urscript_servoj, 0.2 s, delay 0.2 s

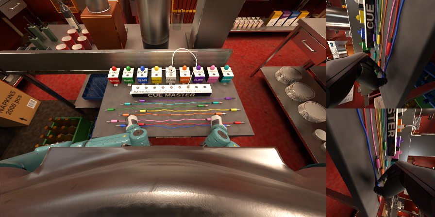R joints -15 34 -34 121 -39 -82 31, 295 -329 24, 4 -69 -72, 100 6 0, 3, tips 16 35 123, 16 61 125, 7 45 64. L joints 19 29 -79 113 -29 -112 52, 295 212 24, 3 69 -72, -100 4 0, 1, tips 15 -36 123, 16 -60 124, 7 -45 63. Torso joints 454. Base. Head 0 62. Camera 93 0 612, 47 0 -88, 0 -100 0
servoj([-0.2702, 0.5980, -0.5988, 2.1150, -0.6845, -1.4274, 0.5407]) # right
rq_move(248) # right
set_thumb([0.016, 0.035, 0.123]) # right
set_index([0.016, 0.061, 0.125]) # right
set_middle([0.007, 0.045, 0.064]) # right
servoj([0.3363, 0.5044, -1.3800, 1.9770, -0.4998, -1.9609, 0.9008]) # left
rq_move(251) # left
set_thumb([0.015, -0.036, 0.123]) # left
set_index([0.016, -0.060, 0.124]) # left
set_middle([0.007, -0.045, 0.063]) # left
set_torso([0.454])
set_base([0.000, 0.000, 0.0000])
set_head([-0.0012, 1.0837])

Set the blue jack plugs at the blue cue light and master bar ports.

servoj([-0.0857, 0.5512, -0.4933, 2.2496, -0.4153, -1.5989, 0.3850]) # right
rq_move(255) # right
set_thumb([0.016, 0.037, 0.123]) # right
set_index([0.017, 0.058, 0.124]) # right
set_middle([0.007, 0.044, 0.066]) # right
servoj([0.3011, 0.5217, -1.0425, 2.1635, -0.3988, -1.9360, 0.7056]) # left
rq_move(255) # left
set_thumb([0.016, -0.041, 0.121]) # left
set_index([0.016, -0.056, 0.123]) # left
set_head([-0.0012, 1.0809])
